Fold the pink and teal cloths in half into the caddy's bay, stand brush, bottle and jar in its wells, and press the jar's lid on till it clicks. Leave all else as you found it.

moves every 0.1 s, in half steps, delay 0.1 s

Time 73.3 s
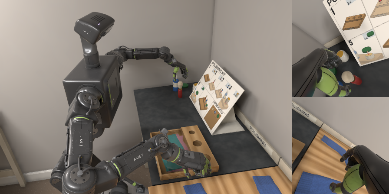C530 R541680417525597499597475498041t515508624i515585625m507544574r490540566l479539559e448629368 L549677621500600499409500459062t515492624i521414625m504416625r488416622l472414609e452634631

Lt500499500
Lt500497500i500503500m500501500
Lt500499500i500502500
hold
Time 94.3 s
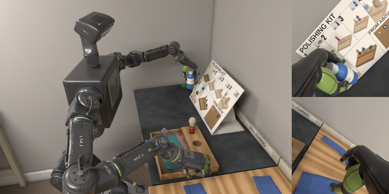C530 R542680417525597499597475498041t515508624i515585625m507544574r490540566l479539559e448629368 L562666589499600500401499511036t515479624i521427626m504430625r487435622l472433609e476645623

L506494394500514500500
L506496394500514500500
L506496394499512498500
L508496393497512499500
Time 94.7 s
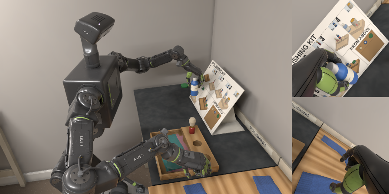C530 R542680417525597499597475498041t515508624i515585625m507544574r490540566l479539559e448629368 L564666568500600501402500520036t515479624i521427626m504430625r487435622l472433609e486650615

L506494394498512501500
L506496394500512500500
L506496394500514500500
L507496395500514500500
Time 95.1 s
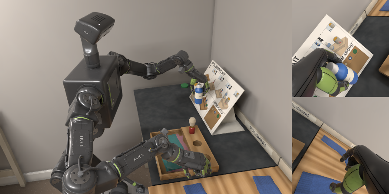C530 R542680417525597499597475498041t515508624i515585625m507544574r490540566l479539559e448629368 L566666542500600500405500530036t515479624i521427626m504430625r487435622l472433609e502656598

L507496395499512498500
L505496396499512498500
L505496396499512498500
L504498399500512500500
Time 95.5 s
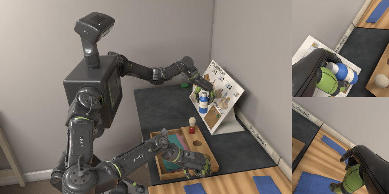C530 R541680417525597499597475498041t515508624i515585625m507544574r490540566l479539559e448629368 L568665519500600500408500539036t515479624i521427626m504430625r487435622l472433609e512656581

L497504403500512500500
L482518415497512499500
L464534430497512499500
L449550448499512498500
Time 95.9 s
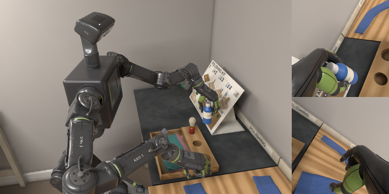C530 R542680417525597499597475498041t515508624i515585625m507544574r490540566l479539559e448629368 L567668500500600500411500546036t515479624i521427626m504430625r487435622l472433609e515657570

L443558459499510498500
L451560471498508501500
L468554482498506501500
L485538493
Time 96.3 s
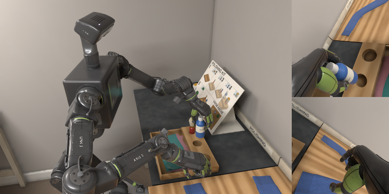C530 R541680417525597499597475498041t515508624i515585625m507544574r490540566l479539559e448629368 L556682489500600500415500553036t515479624i521427626m504430625r487435622l472433609e509666567

L494522500
L499510503
hold
Li499515496
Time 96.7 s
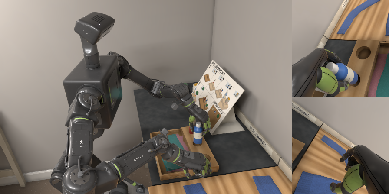C530 R542680417525597499597475498041t515508624i515585625m507544574r490540566l479539559e448629368 L555687489500600500416500554036t515479624i521427626m504430625r487435622l472433609e508668567

hold
hold
Lt501481496
L498496505
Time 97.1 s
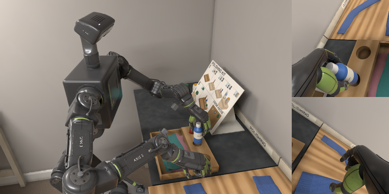C530 R541680417525597499597475498041t515508624i515585625m507544574r490540566l479539559e448629368 L555687489500600500416500554036t515479624i521427625m504430625r487435622l472433609e508668567

hold
hold
hold
L497500503
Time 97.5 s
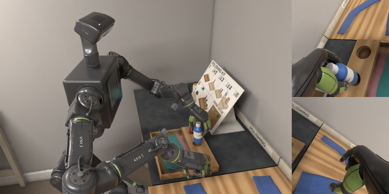C530 R541680417525597499597475498041t515508624i515585625m507544574r490540566l479539559e448629368 L555687489500600500416500554036t515480624i521428625m504430625r487435622l472433609e508668568

L495504504
L493506505
L493506505
L497506503
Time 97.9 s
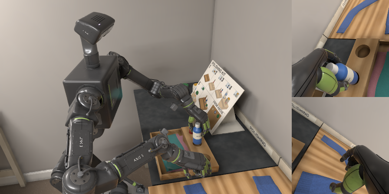C530 R541680417525597499597475498041t515508624i515585625m507544574r490540566l479539559e448629368 L554688490500600500416500554036t515480624i521428625m504430625r487435622l472433609e507669568

L499508503
L499510503
L499510503
L499508503
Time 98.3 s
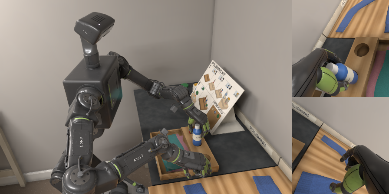C530 R541680417525597499597475498041t515508624i515585625m507544574r490540566l479539559e448629368 L554691490500600500416500554036t515480624i521428625m504430625r487435622l472433609e506670569

L497508503
L497508503
L499508503
L499510503
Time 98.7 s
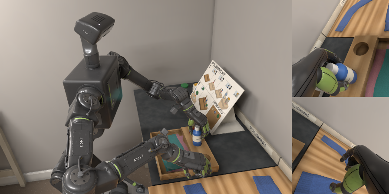C530 R541680417525597499597475498041t515508624i515585625m507544574r490540566l479539559e448629368 L554693490500600500416500554036t515480624i521428625m504430625r487435622l472433609e505670569

L497510503
L497508503
L498508501
L498506501
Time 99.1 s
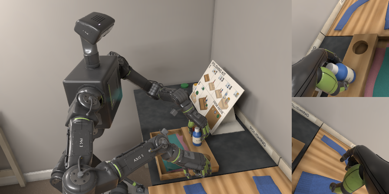C530 R541680417525597499597475498041t515508624i515585625m507544574r490540566l479539559e448629368 L554696490500600500416500554036t515480624i521428625m504430625r487435622l472433609e504671569

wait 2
L497498503t502483496i500513497m500504498
Lt501492499i500506499m500502499
Lt500501500i500499500m500499500
Lt500503500i500498500m500498500r500497500l500497500
